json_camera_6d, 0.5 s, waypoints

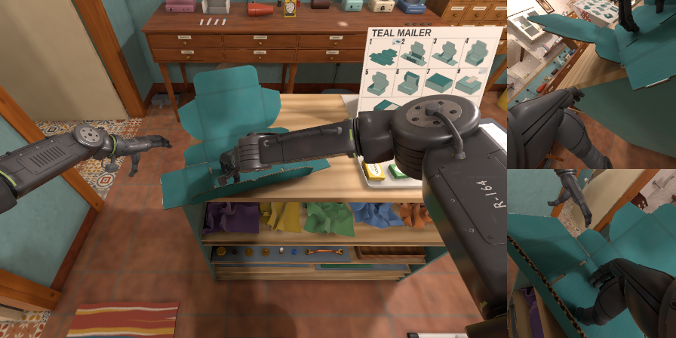R -63 20 675, -2 63 78, -54 -66 52, 45, tips 14 11 104, 17 69 106, 3 68 105, -10 69 102, -23 71 92. L -317 -23 749, 11 55 83, -68 65 -34, 81, tips 14 31 90, 18 -110 90, 3 -111 91, -11 -111 88, -26 -106 69. Base. Head 0 50. Camera 1376, 0 -64 -77
{"right": {"position": [-0.063, 0.020, 0.675], "rotation": [-0.842, 0.410, -0.351, -0.539, -0.662, 0.520], "gripper": 0.045, "thumb": [0.014, 0.011, 0.104], "index": [0.017, 0.069, 0.106], "middle": [0.003, 0.068, 0.105], "ring": [-0.010, 0.069, 0.102], "little": [-0.023, 0.071, 0.092]}, "left": {"position": [-0.317, -0.023, 0.749], "rotation": [0.722, 0.532, -0.443, -0.684, 0.646, -0.339], "gripper": 0.081, "thumb": [0.014, 0.031, 0.090], "index": [0.018, -0.110, 0.090], "middle": [0.003, -0.111, 0.091], "ring": [-0.011, -0.111, 0.088], "little": [-0.026, -0.106, 0.069]}, "base": [0.000, 0.000, 0.000], "head": [-0.001, 0.872]}

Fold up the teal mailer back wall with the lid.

{"right": {"position": [-0.058, -0.013, 0.643], "rotation": [-0.841, 0.414, -0.348, -0.540, -0.668, 0.512], "gripper": 0.054, "thumb": [0.012, 0.005, 0.105], "index": [0.017, 0.072, 0.105], "middle": [0.003, 0.071, 0.105], "ring": [-0.010, 0.072, 0.102], "little": [-0.023, 0.074, 0.092]}, "left": {"position": [-0.291, -0.041, 0.655], "rotation": [0.819, 0.438, -0.371, -0.570, 0.698, -0.433], "gripper": 0.081, "thumb": [0.013, 0.018, 0.099], "index": [0.018, -0.088, 0.105], "middle": [0.003, -0.088, 0.105], "ring": [-0.011, -0.088, 0.102], "little": [-0.024, -0.087, 0.086]}, "base": [0.000, 0.000, 0.000], "head": [-0.002, 0.872]}
